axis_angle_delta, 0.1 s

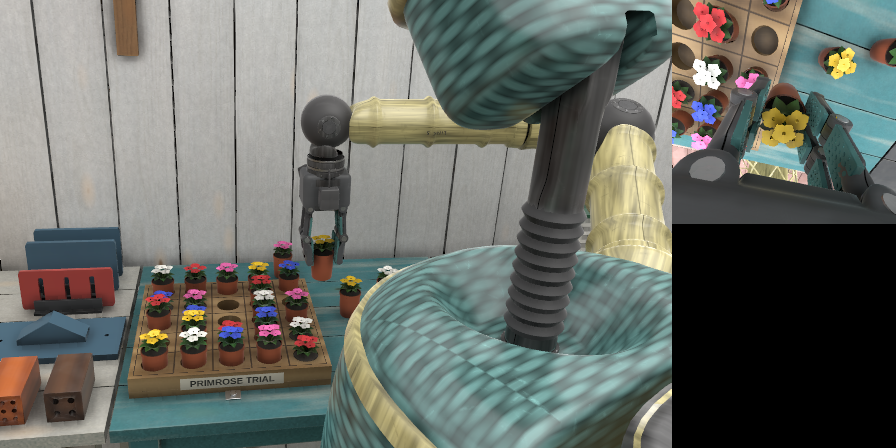R 642 -231 1014, 0 -1 -100, -43 -90 1, 38. Base. Camera -199 382 1475, 74 -56 -37, -59 -81 5

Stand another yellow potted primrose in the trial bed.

position: 1.9 4.8 0.0; rotation: 0.60 -0.42 -0.68 0.8; gripper: 3.5
